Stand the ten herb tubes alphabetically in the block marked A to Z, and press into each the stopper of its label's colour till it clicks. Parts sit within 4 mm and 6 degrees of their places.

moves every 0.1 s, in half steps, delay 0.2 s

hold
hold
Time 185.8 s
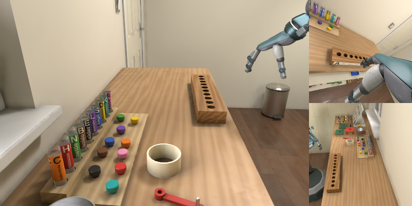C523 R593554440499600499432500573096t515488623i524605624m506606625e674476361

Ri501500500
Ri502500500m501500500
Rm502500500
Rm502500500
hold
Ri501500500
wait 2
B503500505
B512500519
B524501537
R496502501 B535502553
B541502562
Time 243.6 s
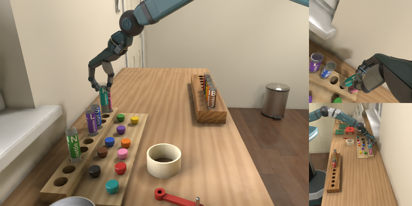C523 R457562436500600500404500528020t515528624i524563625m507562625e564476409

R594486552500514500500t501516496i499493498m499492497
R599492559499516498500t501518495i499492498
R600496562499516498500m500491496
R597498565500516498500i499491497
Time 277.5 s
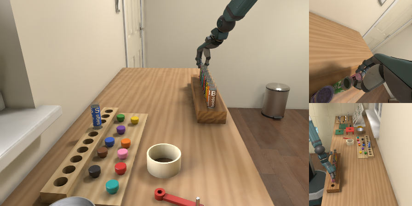C523 R558571529500600500453500588019t515529624i524563625m505563625e606462445

R500502500t500499500i500501500m500501500
Rt500497500i500503500m500503500
R500498500t500495500i500505500m500505500
R500486500t500492500i500509500m500510500
R500472500t500494500i500507500m501508500
R500458500t500497500m501504500
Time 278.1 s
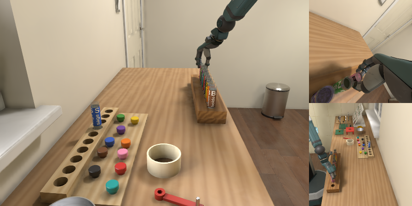C523 R558570529500600500453500588031t515523624i524570625m506569625e607461445

R495450495
R476458473500494500500
R451474447500488500500
R433486428500484500500
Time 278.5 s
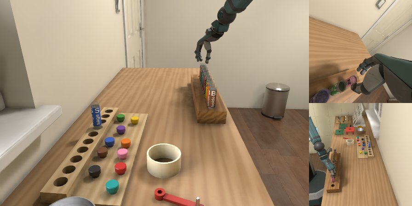C523 R556561527500600500452500588038t515520624i524574625m506573625e608457440

R423492419500480500500
R420498415500480500500
R418500412498478500500
R418500412498478500500
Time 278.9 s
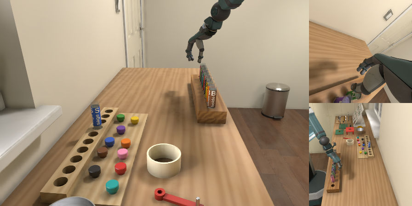C523 R539559509500600500439500579038t515520624i524574625m506573625e603453433

R418500412500478500500
R417500412500480502500
R417502412498480500500
R418502412498478500500
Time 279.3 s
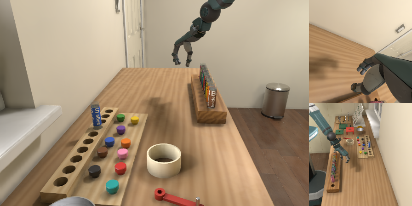C523 R523559490500600500427500569038t515520624i524574625m507573625e598452426

R418502412500478500500
R418502412500478502500
R418502412500480502500
R418502412500480502500
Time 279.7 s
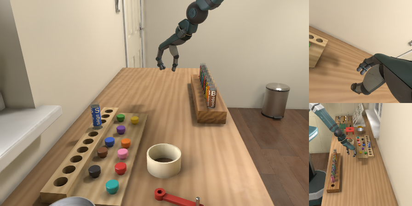C523 R506559472500600500417500556038t515520624i524574625m507573625e591453420

R419502410500480500500
R419502410500480500500
R419504410500480500500
R418504412500482502500
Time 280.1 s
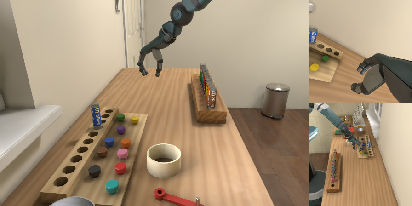C523 R491560456500600500410500544038t515520624i524574625m507573625e583456415

R420504413500482502500
R420502413500482500500
R421502411500482500500
R421504411500484502500
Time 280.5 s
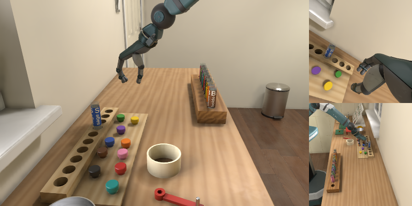C523 R472560436501600500405501530038t515520624i524574625m507573625e575462409

R422506413500484502500
R432508424500486502500
R442508434500488502500
R459508455500492502500
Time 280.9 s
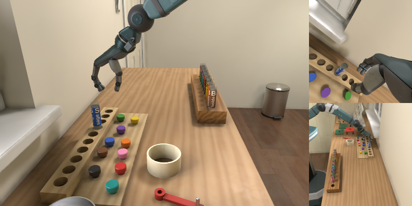C523 R459562421501600500402501520038t515520624i524574625m507573625e566471403

R476508472500496500500
R489506485500498500500
hold
hold
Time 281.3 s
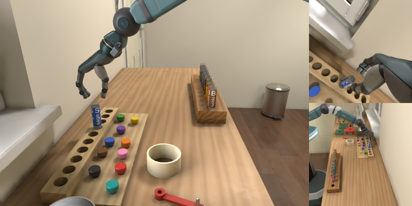C523 R453563414501600500401501516038t515520624i524574625m507573625e562477400

R500500500
R500502500
R498514500
R500528502t500506500i500496500m500495500
R500540502
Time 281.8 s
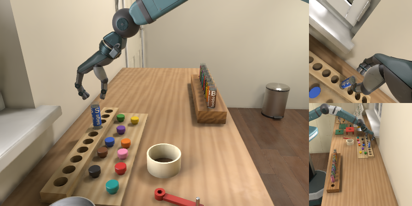C523 R452565414500600500401500516038t515520624i524574625m507573625e562478400

R500542500t500506500i500496500m500495500
R500532500t500505500i500496500m500495500
R500520500t500504500i500496500m500495500
Rt500504500i500496500m500495500
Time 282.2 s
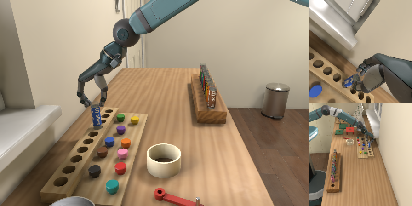C523 R452572414500600500401500516027t515526624i524569625m506568625e560482400

R500502500t500499500i500496500m500501500
Ri500496500m500501500
Rt500505499i499499500m500497499
R500498500t501513497i499498499m500493498
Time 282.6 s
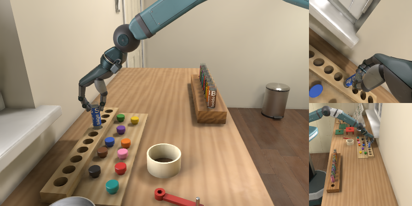C523 R452574414500600500401500516023t515527625i524565625m507565625e560482400

R500486500t501512497m500495498
R500472500t501512497i499496499m500495498
R502452500t501512497i499494499m499493498
R503440503t501513496i499494498m499492497
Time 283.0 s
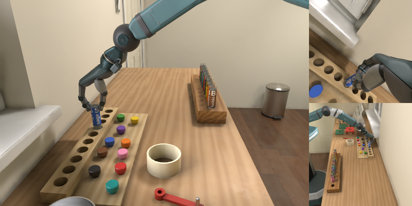C523 R452572414500600500401500516020t515530624i524565625m507564625e560481400

R512438517500502500500t501514496i499493498
R524446535500506500500
R541460561500510500500t501515496m500492497
R554474581500514500500
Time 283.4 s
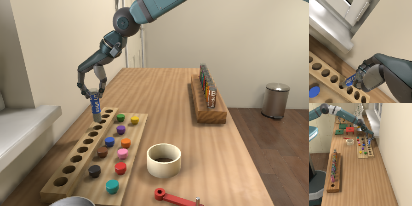C523 R454560416500600500401500517019t515530624i524565625m506564625e565473401

R558486590500516500500i499493498
R560492593500518500500t501517495i499492498m500491497
R560496593500518500500
R562498593500518498500t501519494i499491497m499490496
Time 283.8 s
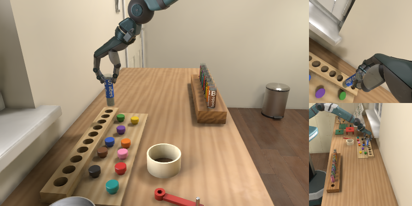C523 R466555435499600500404499529019t515530624i524565625m506564625e572465407

R562498593500516498500m499490496
R564500594500518498500
R564500594500518500500t502519494
R564502594500518500500
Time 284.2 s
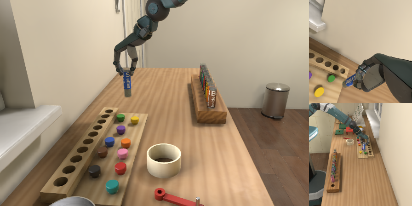C523 R477554452500600500408500540019t515530624i524564625m506564625e578460414

R566502594500518498500
R566504592500518498500
R568504591500518500500
R568504591500518500500
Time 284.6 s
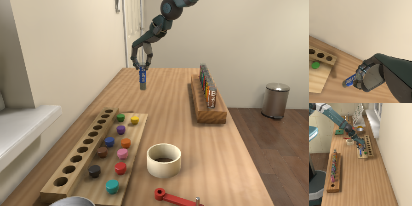C523 R493555474500600500415500553019t515530624i524564625m506564625e584459421

R569504589500518500500
R571504589500518500500
R571504587500518500500
R573504588500518500500
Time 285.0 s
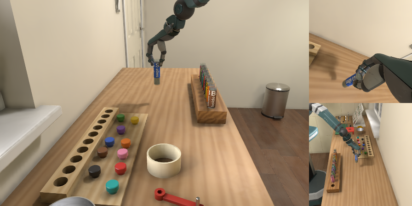C523 R506556492500600500424500564019t515530624i524564625m506564625e589458428

R576504586500520500500
R577504583500518500500
R579506581500518500500
R581506580500518500500
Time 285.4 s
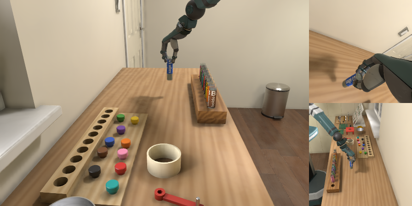C523 R522557510500600500433500575019t515530624i524564625m506564625e595459434

R582504578500518500500
R584504576502518500500
R585506572502518500500
R587508566500518500500
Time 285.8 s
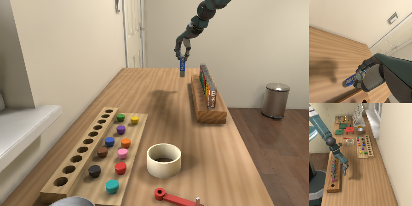C523 R536558524500600499443500582019t515530624i524564625m506564625e600461441

R579508554500516500500
R568506543500512498500
R551506529500508498500
R533508516500506500500
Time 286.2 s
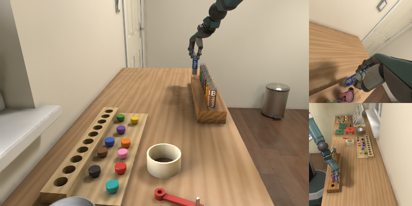C523 R553560537500600500454500589019t515530624i524564625m506564625e606463446

R518506509
hold
R502500500
hold
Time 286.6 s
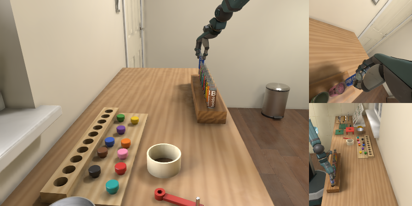C523 R559561540500600500457500590019t515530624i524564625m506564625e608464448

hold
R502506500
R502516500
R500526500
R500532498
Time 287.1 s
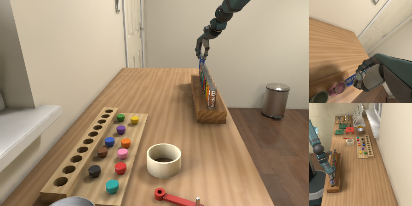C523 R559563540500600500457500590019t515530624i524564625m506564625e608464448

R500534498
R500532498
R500522498
R500510498
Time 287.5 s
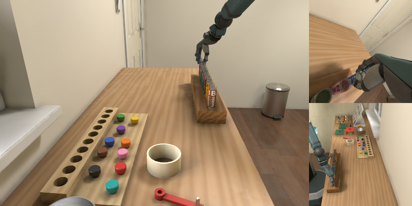C523 R559569540500600500457500590019t515530624i524564625m506564625e606467450

hold
hold
R500502500t501510498i499496499m500495498
Rt500501500i500499500m500499500
Rt500498500i500502500m500502500
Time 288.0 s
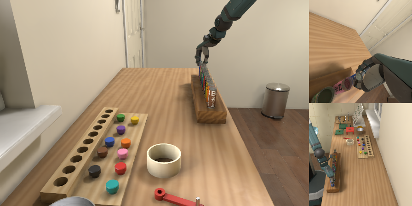C523 R559571540500600500457500590020t515529625i524565625m506564625e606468450

R500498500t500496500i500504500m500504500
R500488500t500492500i500509500m500509500
R500474500
R500458500i500503500
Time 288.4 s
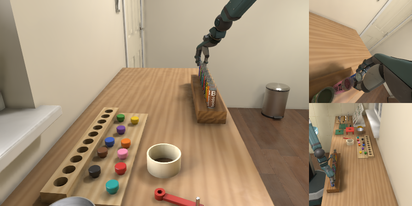C523 R559570540500600500457500590029t515525625i524569625m506569625e606467450

R497450495t500499500m500501500
R483460469500494500500
R466480438500490500500
R451496414500486500500
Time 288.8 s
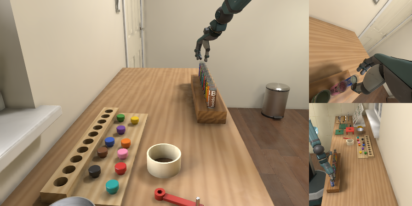C523 R557561536500600500454500589037t515521625i524573625m506573626e607462446

R446506402500484500500
R442510399500482500500
R440512399500480500500
R440514399498480500500
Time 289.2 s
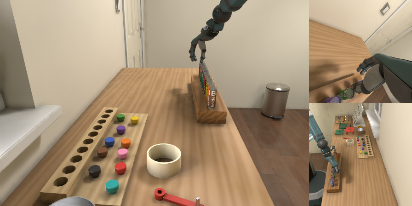C523 R546562515500600501444499583037t515521625i524573625m506573626e604455437

R441516397498480500500
R441518397498480500500
R441516397500480500500
R439516397500478500500
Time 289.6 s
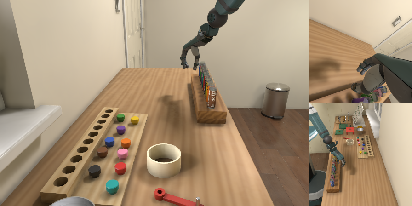C523 R534565494500600500432500573037t515521625i524573625m506573626e600452429

R441518397498478500500
R441518397498478500500
R439518397500478502500
R439518395500478502500
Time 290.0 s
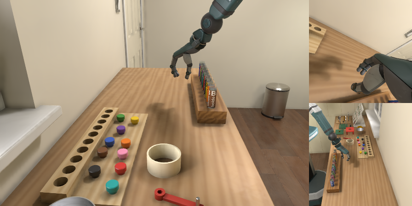C523 R524568476501600500422500563037t515521625i524573625m506573626e595451422

R441518395498478500500
R441518395498476500500
R441518397500476500500
R441518395500478502500
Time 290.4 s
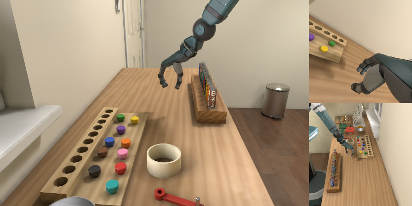C523 R510573451501600500412500547037t515521625i524573625m506573626e588452415

R441518395500478502500
R441518395500478500500
R441518395500478500500
R443520396500478500500
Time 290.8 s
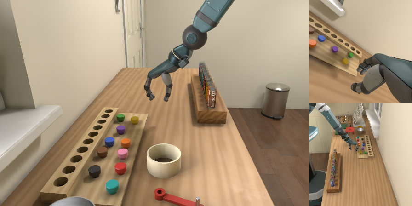C523 R498577430500600500405500531037t515521625i524573625m506573626e581456408

R443518396500478500500
R443518396500480502500
R445518396500480502500
R450516408500482500500
